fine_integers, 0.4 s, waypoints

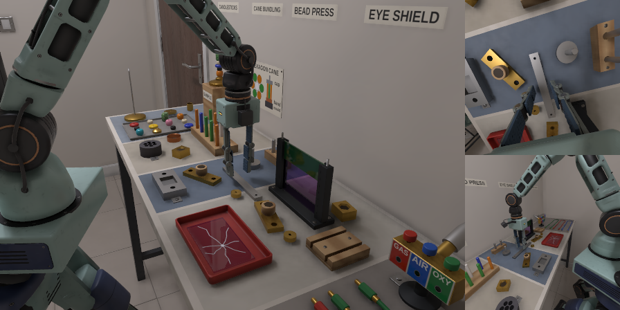R 424 250 48, 0 0 -100, 91 41 0, 38. Base. Camera 399 -592 461, 1 91 -41, 100 -2 -1
42429,24958,4766,16991,26405,-6,3802,0,0,0

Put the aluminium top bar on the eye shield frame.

42791,24188,2517,16990,26389,6,3802,-7,1,0
